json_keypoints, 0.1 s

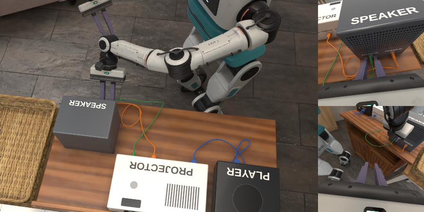R 472 -164 103, -4 72 -70, 100 5 0, 23. L 609 108 50, 37 52 -77, 81 -59 0, 23. Base. Camera 689 731 1258, -20 -40 -90, -89 46 -1
{"right": {"points": [476.0, -250.0, 186.0, 450.1, -165.0, 102.5, 493.0, -162.8, 102.5]}, "left": {"points": [564.6, 45.1, 142.4, 626.8, 95.2, 50.3, 592.1, 120.3, 50.5]}, "base": [0.0, 0.0, 0.000]}

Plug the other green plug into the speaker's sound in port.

{"right": {"points": [475.9, -250.2, 186.0, 450.0, -165.1, 102.6, 493.0, -162.9, 102.6]}, "left": {"points": [556.4, 33.4, 161.2, 618.6, 83.4, 69.1, 584.0, 108.5, 69.2]}, "base": [0.1, 0.2, 0.001]}
